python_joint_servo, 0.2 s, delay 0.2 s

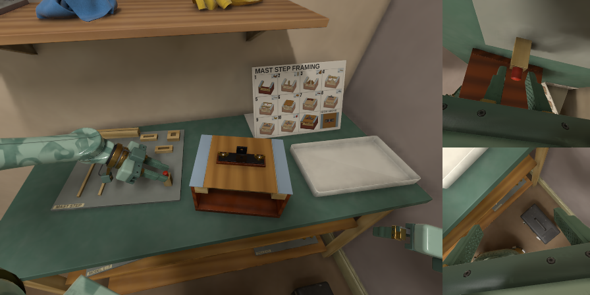R joints 34 68 -39 132 75 -94 82, 442 -311 103, 42 1 -91, 0 -100 -1, 110. L joints 49 82 -71 105 143 -39 -71, 439 316 69, 33 -69 -64, 90 43 0, 31. Torso joints 284. Base. Head 20 46. Camera 164 27 552, 65 24 -72, 34 -94 0
right.servo_j([0.598, 1.185, -0.679, 2.295, 1.316, -1.645, 1.431])
right.gripper.move(0.110)
left.servo_j([0.862, 1.427, -1.245, 1.839, 2.491, -0.676, -1.234])
left.gripper.move(0.031)
torso.move(0.284)
base.move(0.000, 0.000, 0.000)
head.move(0.348, 0.803)

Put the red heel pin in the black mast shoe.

left.servo_j([0.867, 1.429, -1.242, 1.842, 2.489, -0.683, -1.223])
left.gripper.move(0.000)
